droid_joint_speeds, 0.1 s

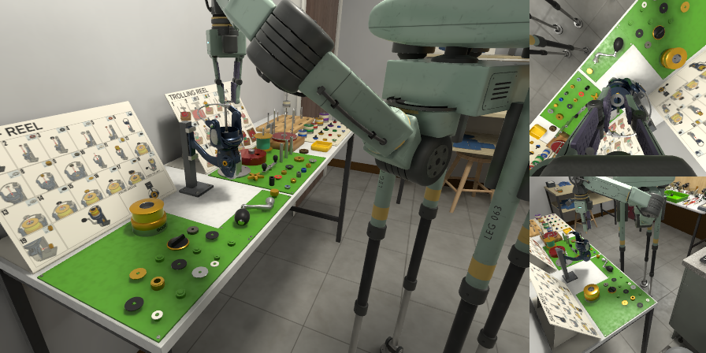R joints -2 122 67 93 55 108 -2, 475 -356 303, 0 0 -100, 98 -20 0, 21. Torso joints 604. Base. Camera 791 367 431, -46 -79 -41, -87 50 1

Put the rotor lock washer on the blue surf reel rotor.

[0.15, -0.07, 0.00, -0.10, 0.10, 0.08, -0.05, 0.86, -0.007, 0.000, 0.000, 0.00]
